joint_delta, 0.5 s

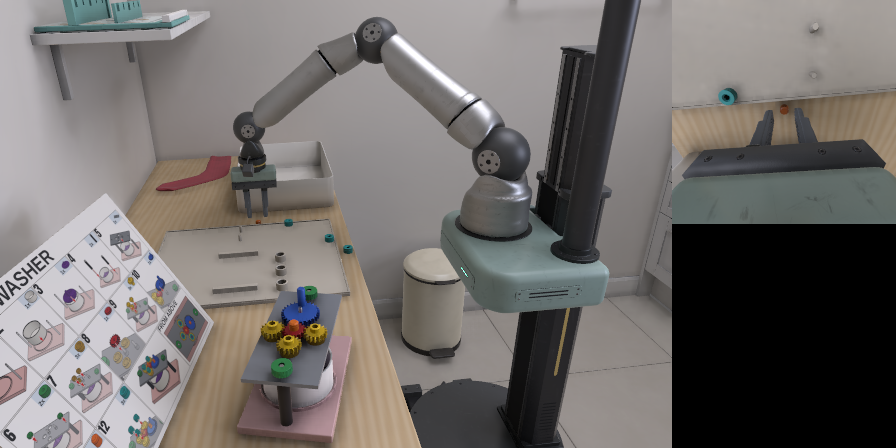R joints 49 51 36 87 -35 53 -92, 570 -251 837, 0 0 -100, 100 1 0, 30. Torso joints 486. Base. Camera 489 995 1372, -9 -90 -42, -99 11 -3

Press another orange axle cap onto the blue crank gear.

R494515491499493485504500 B500500500
